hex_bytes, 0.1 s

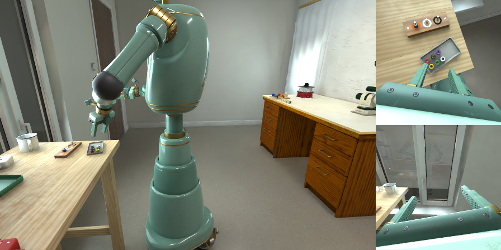R -498 216 1376, -100 7 -5, -7 -27 96, 110. L -450 337 921, -38 90 19, 45 0 89, 51. Base. Camera 1246, 0 31 95, 100 0 0

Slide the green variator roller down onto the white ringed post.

8008008008008008000007E27FD8B5800800800C59800800800
